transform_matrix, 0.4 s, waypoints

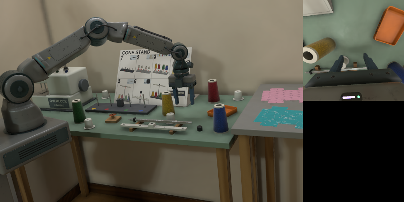R 627 -351 82, 0 0 -100, 22 -97 0, 62. Base. Camera -608 -1277 595, 71 64 -30, 63 -76 -13
matrix: 0.975 0.222 0.003 0.627 0.222 -0.975 -0.002 -0.351 0.003 0.003 -1.000 0.082; gripper: 0.062
base: 0.000 0.000 0.000

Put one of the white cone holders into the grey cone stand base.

matrix: 0.939 0.343 0.002 0.619 0.343 -0.939 -0.001 -0.344 0.002 0.002 -1.000 0.088
